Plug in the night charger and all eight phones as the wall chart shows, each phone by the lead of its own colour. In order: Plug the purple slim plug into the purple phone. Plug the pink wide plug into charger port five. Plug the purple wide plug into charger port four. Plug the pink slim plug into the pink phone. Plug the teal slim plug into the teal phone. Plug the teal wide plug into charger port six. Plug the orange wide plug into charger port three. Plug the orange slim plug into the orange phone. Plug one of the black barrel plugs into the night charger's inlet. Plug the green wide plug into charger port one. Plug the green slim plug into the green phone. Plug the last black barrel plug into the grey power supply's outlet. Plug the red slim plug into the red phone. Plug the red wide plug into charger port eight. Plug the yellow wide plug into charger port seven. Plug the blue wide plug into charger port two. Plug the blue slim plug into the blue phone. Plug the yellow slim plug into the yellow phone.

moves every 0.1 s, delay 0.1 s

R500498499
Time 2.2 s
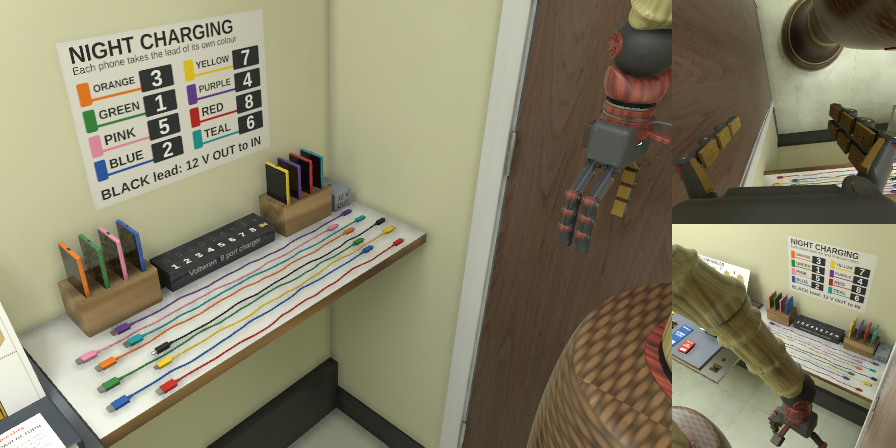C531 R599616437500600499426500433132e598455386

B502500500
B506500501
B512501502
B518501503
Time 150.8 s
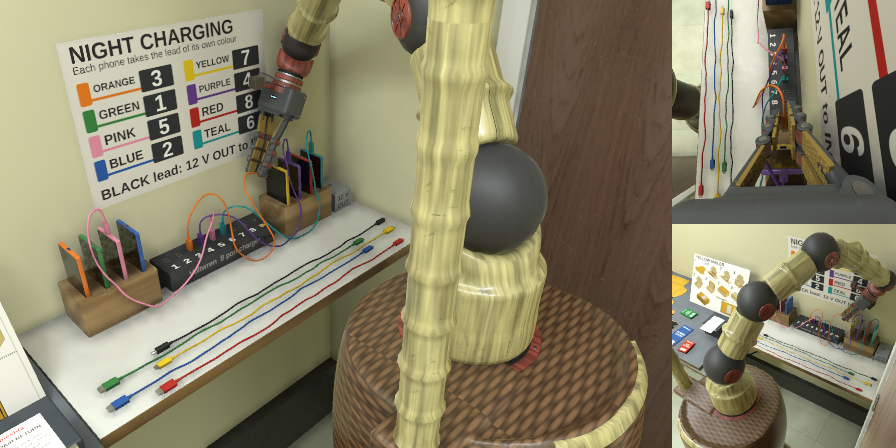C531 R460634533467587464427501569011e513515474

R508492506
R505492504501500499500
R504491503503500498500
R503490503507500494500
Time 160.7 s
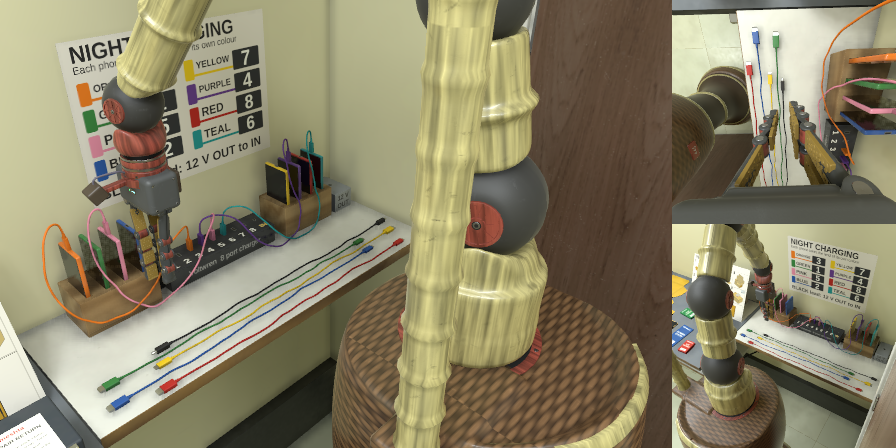C531 R430640441500600499426500567018e492490415

R505541503501499501500
R503536502
R502530501
R501520500
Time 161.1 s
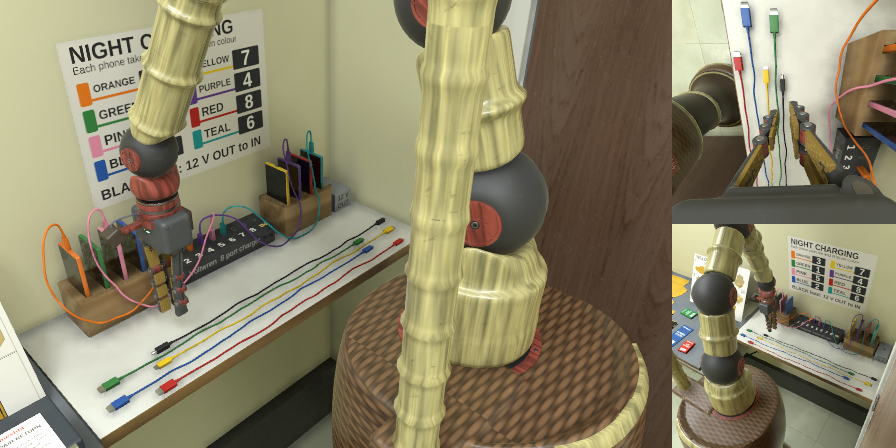C531 R432657443500600500425500566018e483499420

hold
R501500500
hold
hold
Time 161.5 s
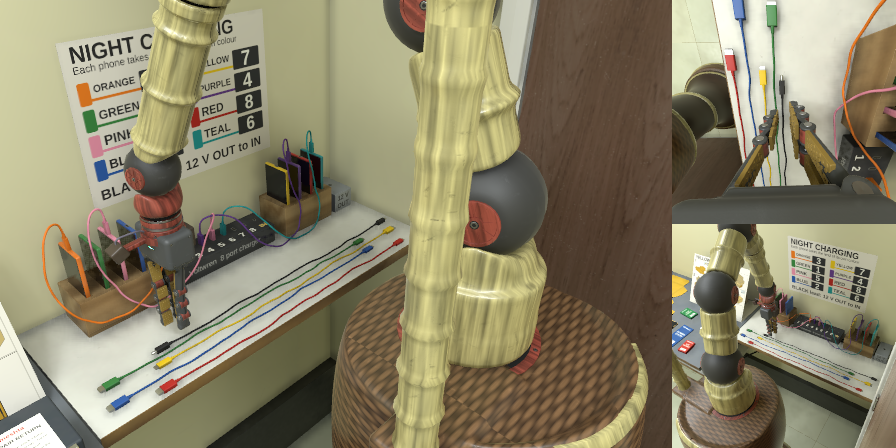C531 R432663443500600500425500566018e481503421

R496504495
R492509489
R491512487
R493510489500501500500
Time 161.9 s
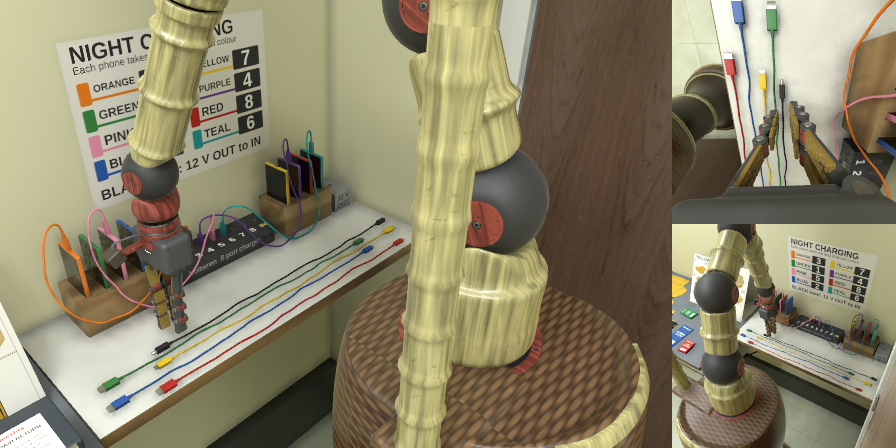C531 R431665441500600500425500566018e478504420

R496510493
R498508498
R497505504
R495501507
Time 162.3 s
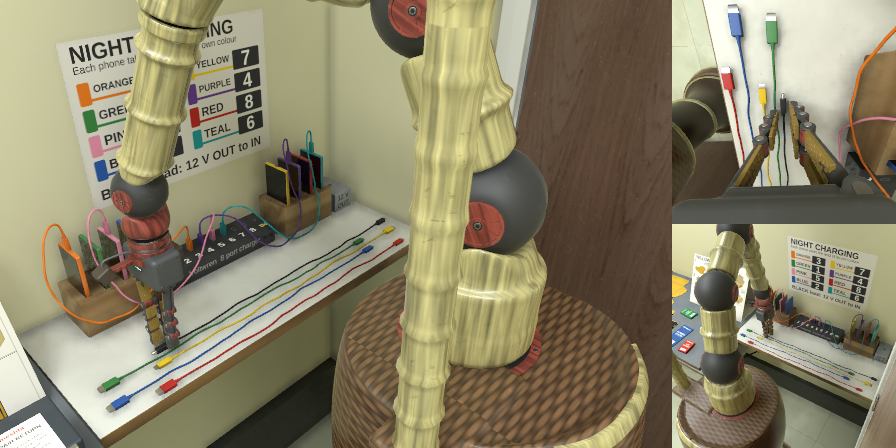C531 R428670438500600500426500567018e474508419

R494498507
R496498505
R500502501
R502505499
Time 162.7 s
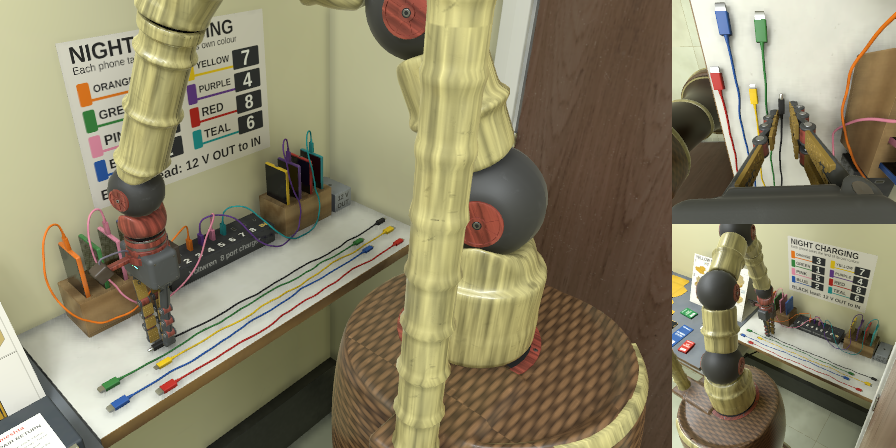C531 R425670441500600500426500567018e473509421

R503504499
hold
R501501500500500500491
hold
